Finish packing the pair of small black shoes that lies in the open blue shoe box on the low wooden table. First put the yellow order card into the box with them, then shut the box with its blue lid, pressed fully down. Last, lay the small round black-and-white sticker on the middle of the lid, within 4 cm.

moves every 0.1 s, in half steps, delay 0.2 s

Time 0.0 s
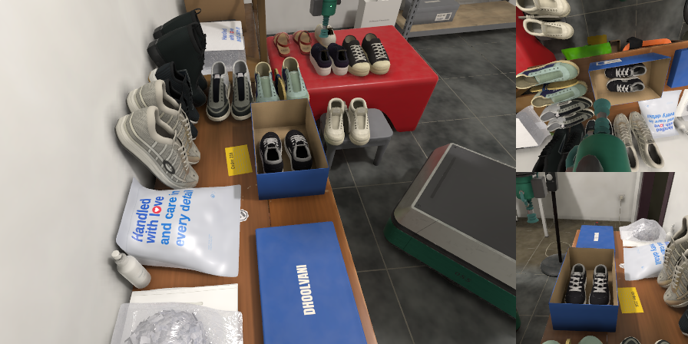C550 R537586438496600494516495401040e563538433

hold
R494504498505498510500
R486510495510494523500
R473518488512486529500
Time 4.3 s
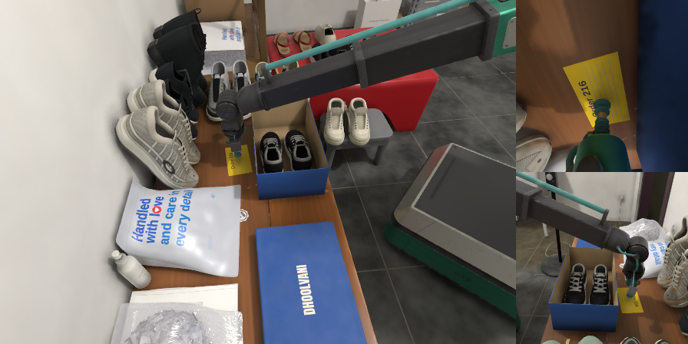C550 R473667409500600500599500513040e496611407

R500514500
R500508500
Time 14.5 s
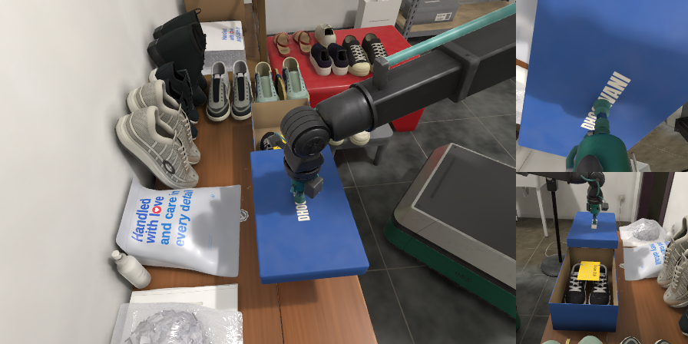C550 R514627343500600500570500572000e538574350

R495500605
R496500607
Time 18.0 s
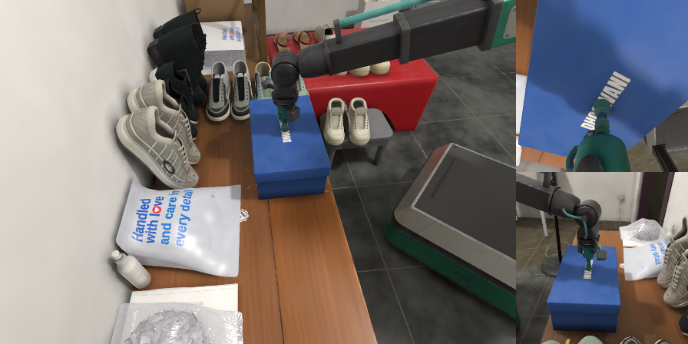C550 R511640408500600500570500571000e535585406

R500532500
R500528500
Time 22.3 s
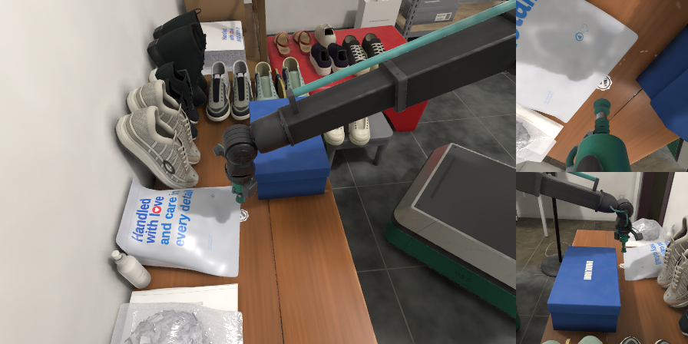C550 R479652355497600500561502579040e504596359

hold
R500500500
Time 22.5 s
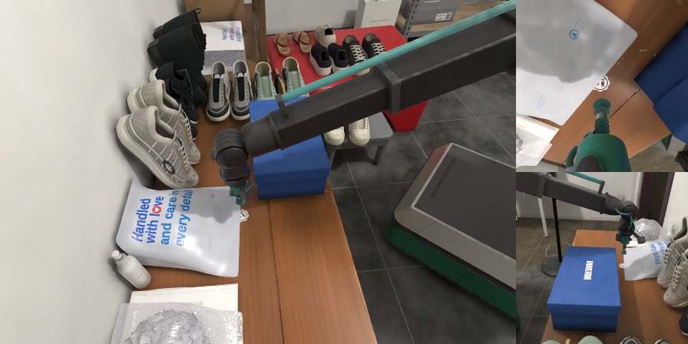C550 R479652355500600500561500579040e503597359

R500506500
R500526500
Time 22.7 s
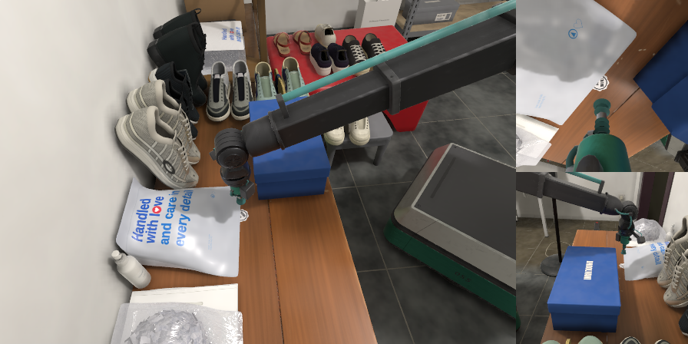C550 R479652355500600500561500579040e503597359

R498550500
R498564500
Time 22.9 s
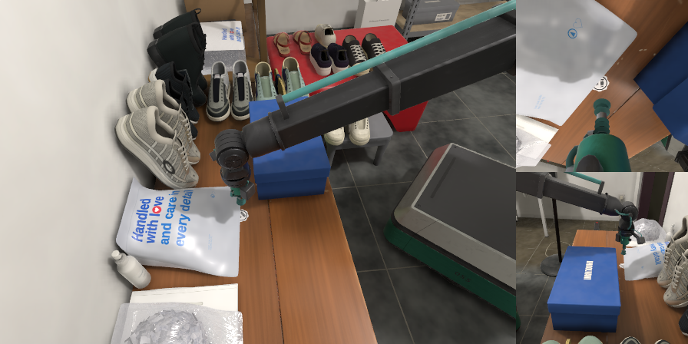C550 R479655355500600500561500579040e503599359

R500564500
R500548500
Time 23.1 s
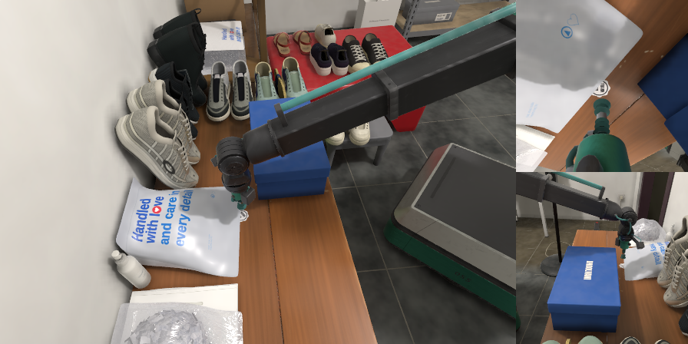C550 R479662355500600500561500579040e502605359

R500530500
R500520500
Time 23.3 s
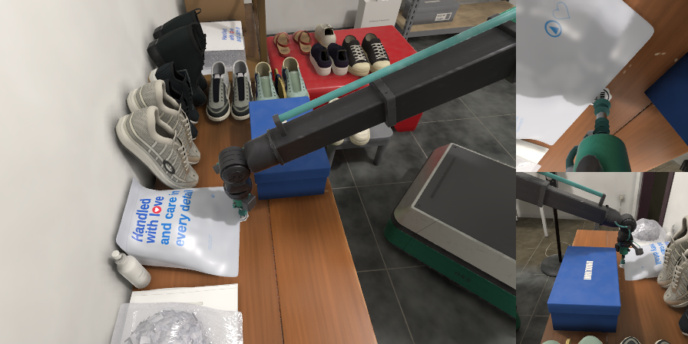C550 R479668355500600500561500579040e502610359

R500514500
R500508500
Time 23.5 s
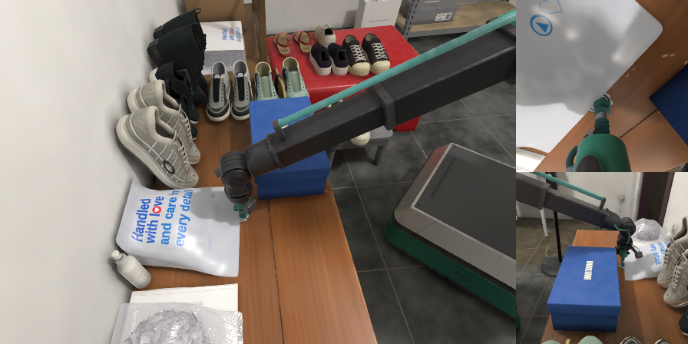C550 R479670355500600500561500579040e502613359

hold
R500504500500500498460
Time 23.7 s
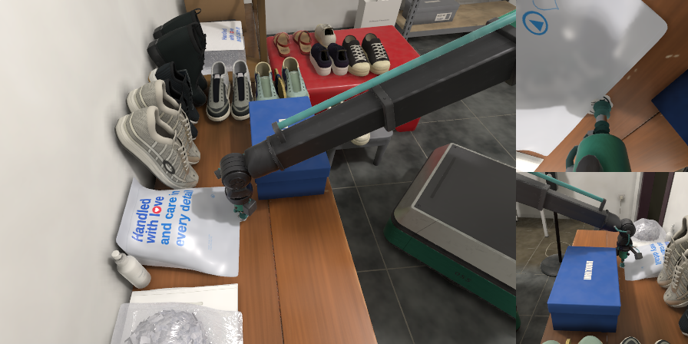C550 R479671355500600500561500579040e502613359

hold
R500502500
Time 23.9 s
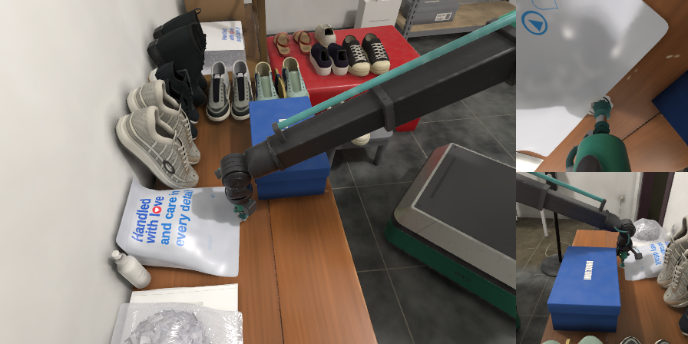C550 R479671355500600500561500579040e502613359

hold
hold
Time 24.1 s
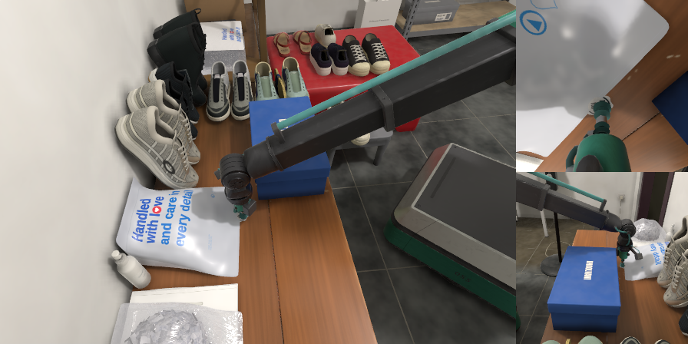C550 R479671355500600500561500579040e502613359

hold
hold
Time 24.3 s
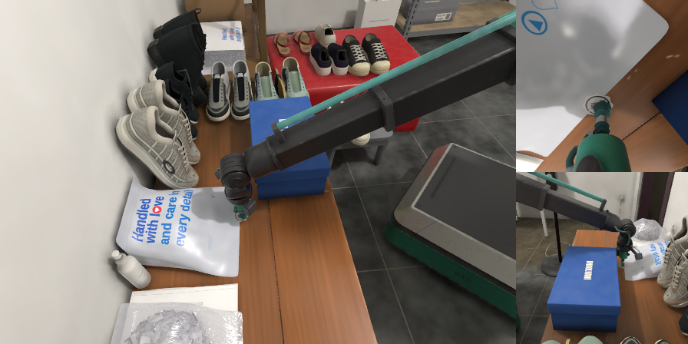C550 R479671355500600500561500579000e502613359

hold
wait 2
R510500501
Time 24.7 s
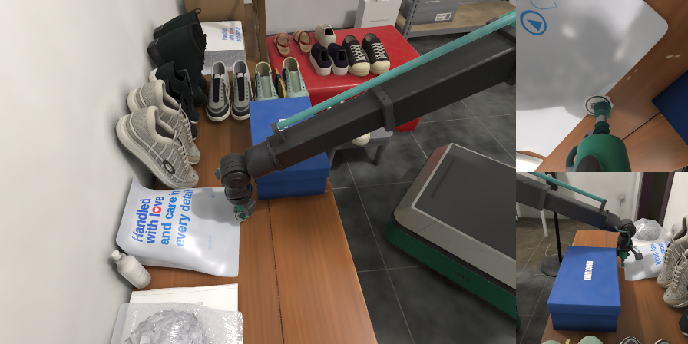C550 R479671355500600500561500579000e502613359

R520500501
R528498500
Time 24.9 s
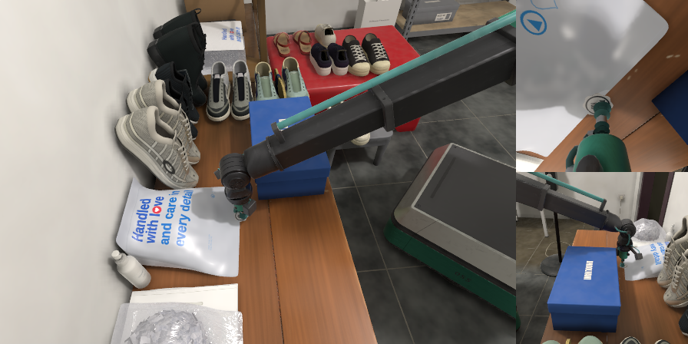C550 R479671355500600500561500579000e502613359

R528494500
R516482499
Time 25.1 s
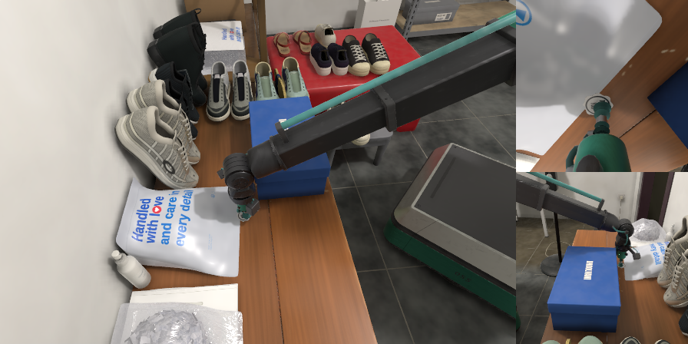C550 R483671355500600500561500579000e505613359

R502466496
R496440494
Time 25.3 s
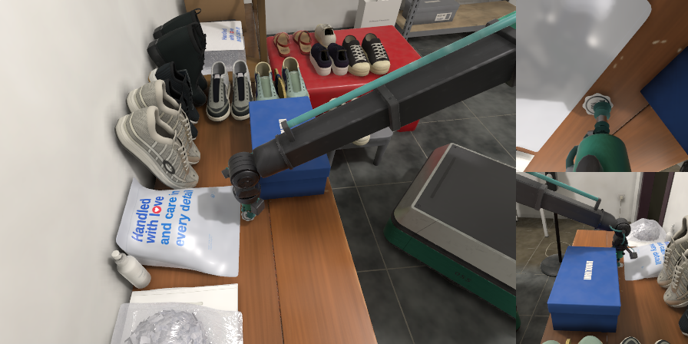C550 R485669355500600500561500579000e508611359

R493418492
R493404490
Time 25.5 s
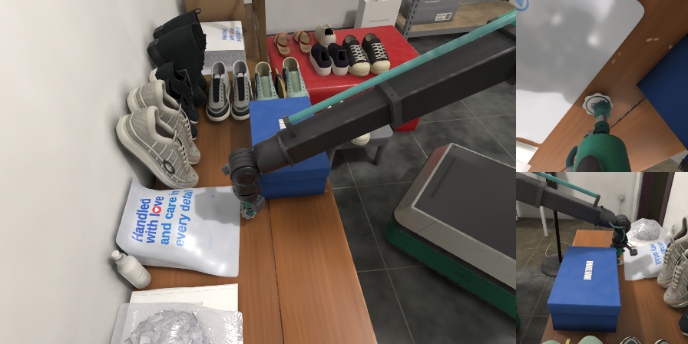C550 R484663354500600500561500579000e507606359

R491398491
R494396494
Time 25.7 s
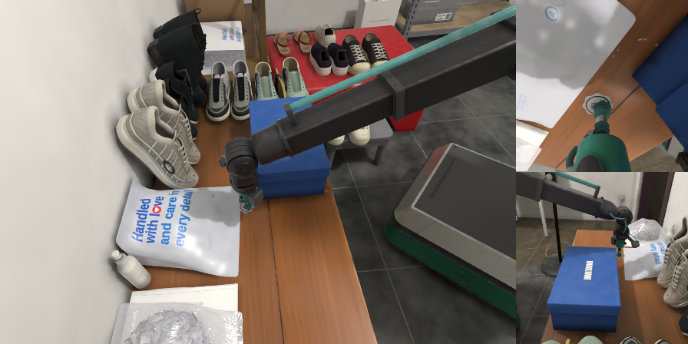C550 R483652353500600500561500579000e507597358

R500404504
R519436539
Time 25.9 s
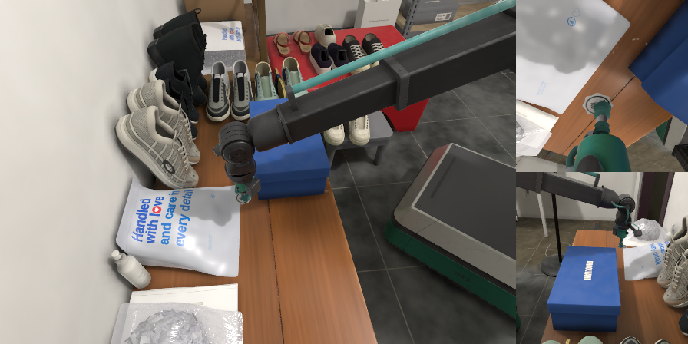C550 R483641353500600500561500579000e506586357

R539476575
R551494593
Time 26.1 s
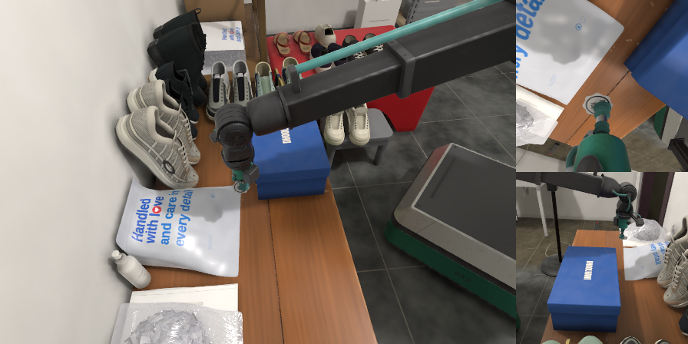C550 R484633356500600500561500579000e508579360

R551498591
R551500593
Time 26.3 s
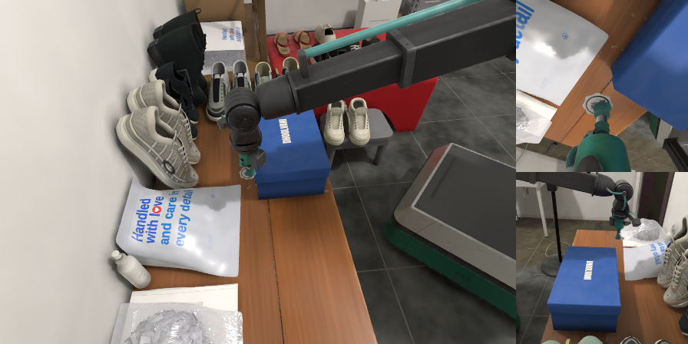C550 R490632366500600500561500579000e514578370

R549502593
R551500593
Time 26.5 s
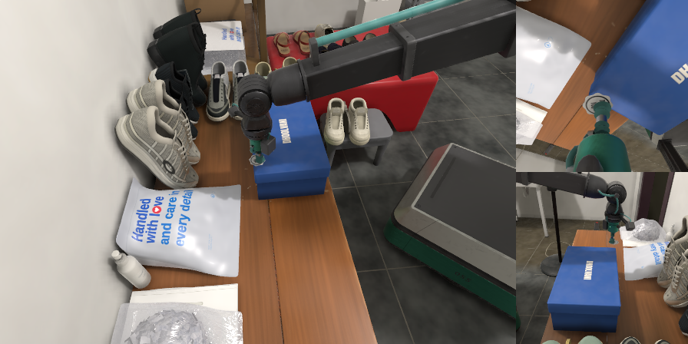C550 R495632377500600500561500579000e520578379

R551500591
R551502591
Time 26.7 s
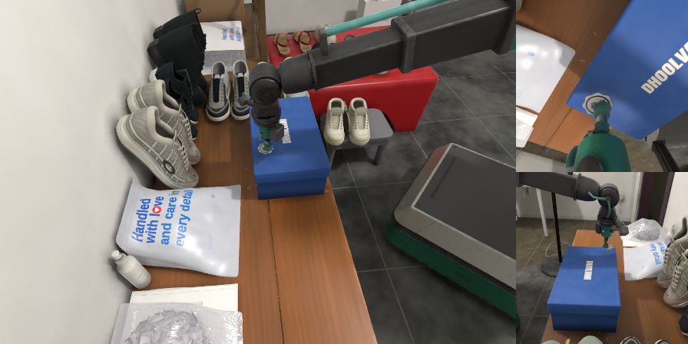C550 R501632387500600500561500579000e525578388

R546504587
R535508566
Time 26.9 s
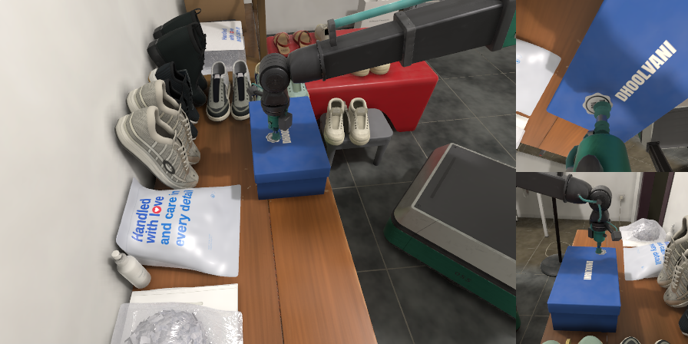C550 R507632397500600499561500579000e531578396

R525514544
R514512523
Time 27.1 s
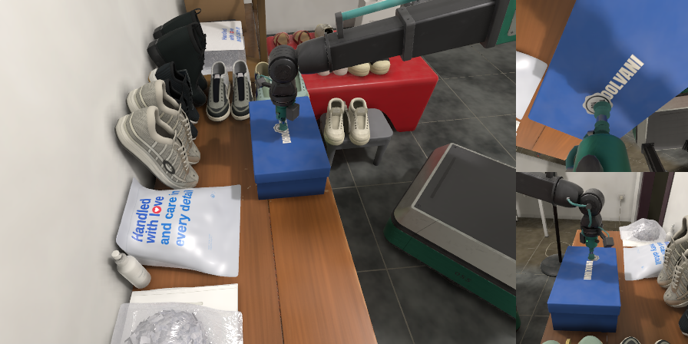C550 R511633405500600499561500579000e535579403

hold
hold
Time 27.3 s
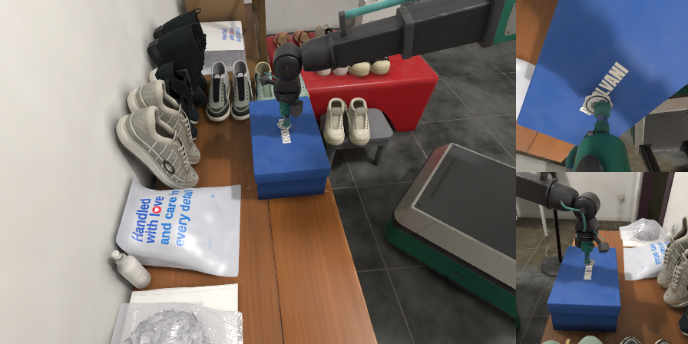C550 R512634408500600500561500579000e536580406

hold
R498514502
R498528502
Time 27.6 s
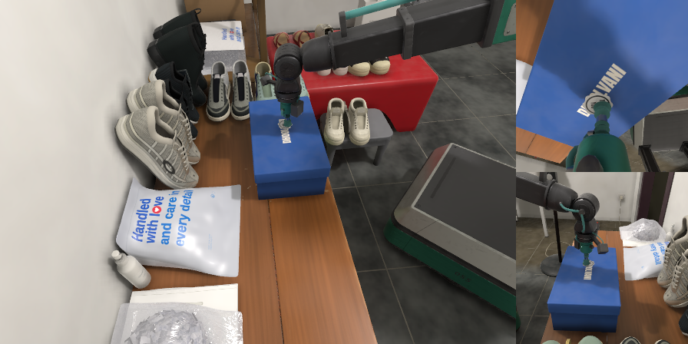C550 R512635408500600500561500579000e536580405

R498526502
R500518502
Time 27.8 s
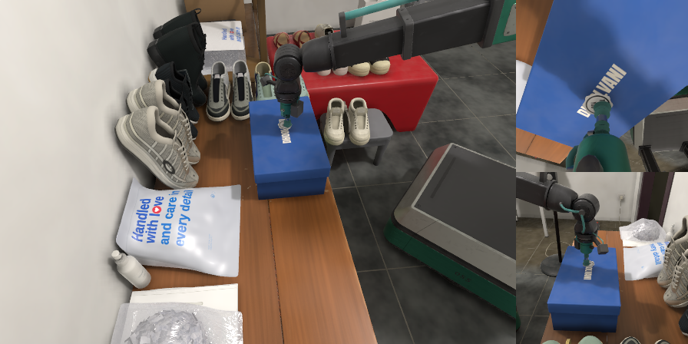C550 R512637408500600500561500579000e536583406

R500514500
R500512500500500502530
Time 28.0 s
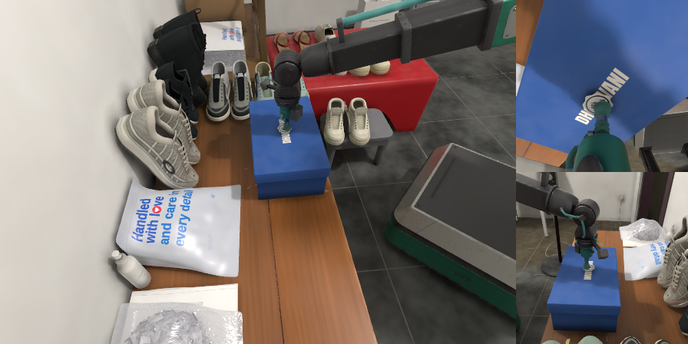C550 R512639408500600500561500579000e536585406

hold
hold
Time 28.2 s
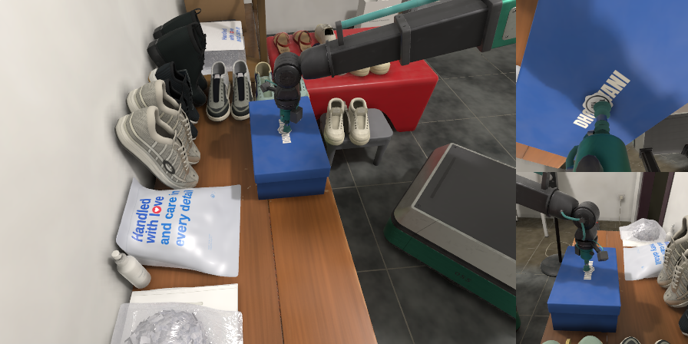C550 R512640408500600500561500579000e536585406

R500506500
hold
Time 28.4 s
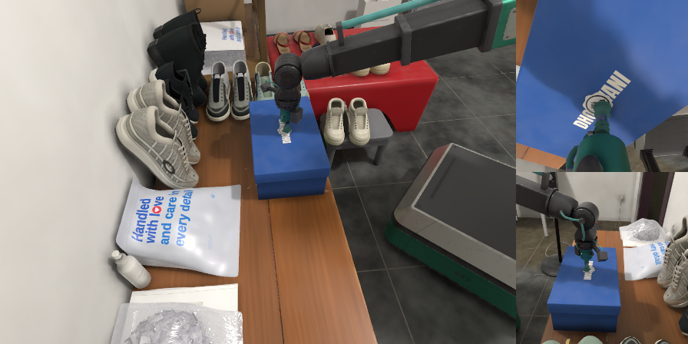C550 R512641408500600500561500579040e536585406

hold
hold
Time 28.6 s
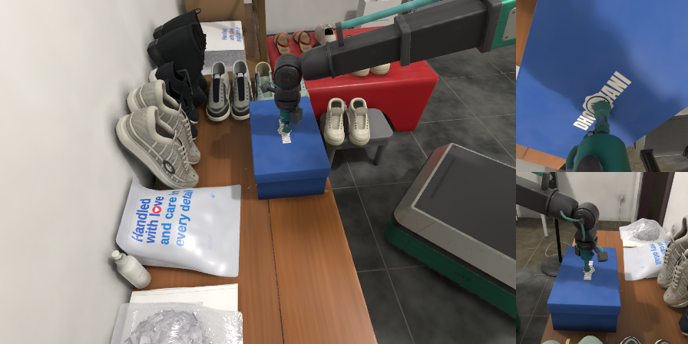C550 R512641408499600500561500579040e536586406

hold
R500492500
R500478500500502502500
R502458500503502516500
